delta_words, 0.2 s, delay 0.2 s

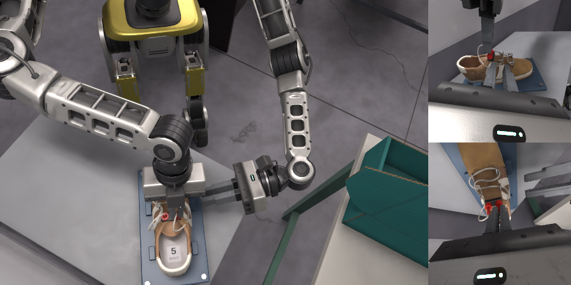R -14 670 149, 5 94 -35, 99 -1 13, 5. L 49 693 186, -96 20 -21, -11 43 90, 16. Base. Camera 1647, 9 91 41, 100 -9 0

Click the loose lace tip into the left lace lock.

R left 1 down 2 tipaway 1 close 5 L down 1 near 1 tipaway 0 B500500500
